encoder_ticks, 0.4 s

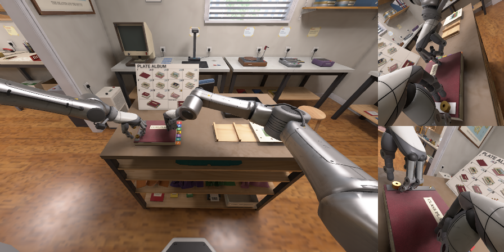R joints 73 31 -65 86 -118 50 -145, 637 111 43, 0 18 -98, 77 63 12, 0, tips 22 48 87, 19 52 135, 7 47 80, -11 44 72. L joints 110 75 -130 121 107 -14 -11, 582 265 56, 0 0 -100, -54 84 0, 34, tips 15 -26 134, 25 -75 135, 7 -76 135, -11 -43 71. Torso joints 691. Base. Head 0 42. Camera 138 0 517, 74 0 -67, 0 -100 0
2881,2400,1303,3021,703,2621,399,0,22,48,87,19,52,135,7,47,80,-11,44,72,3301,2903,566,3423,3263,1894,1922,34,15,-26,134,25,-75,135,7,-76,135,-11,-43,71,691,0,0,2048,2048,2525

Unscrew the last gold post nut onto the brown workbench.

2877,2397,1298,3015,703,2620,394,0,22,48,87,17,56,136,6,47,80,-11,43,72,3073,2899,931,3259,3566,1526,1350,34,14,-25,134,25,-75,135,7,-76,135,-10,-44,71,691,0,0,2048,2050,2526
